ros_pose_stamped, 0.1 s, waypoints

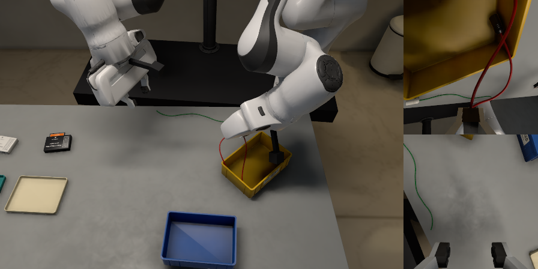R 432 -128 179, 20 34 -92, 94 -33 8, 47. L 462 143 102, -14 -47 -87, 56 -76 32, 0. Camera 969 87 731, -61 -7 -79, -10 99 -1
right_pose: {position: {x: 0.4317, y: -0.1284, z: 0.1792}, orientation: {x: -0.794, y: -0.574, z: -0.183, w: 0.081}}
right_gripper: {position: 0.0470}
left_pose: {position: {x: 0.4617, y: 0.1426, z: 0.1018}, orientation: {x: 0.928, y: 0.271, z: -0.140, w: 0.213}}
left_gripper: {position: 0.0000}

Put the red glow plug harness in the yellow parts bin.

right_pose: {position: {x: 0.3702, y: -0.0246, z: 0.1360}, orientation: {x: -0.761, y: -0.613, z: -0.179, w: 0.117}}
right_gripper: {position: 0.0350}
left_pose: {position: {x: 0.4717, y: 0.1954, z: 0.0797}, orientation: {x: 0.947, y: 0.290, z: -0.077, w: 0.114}}
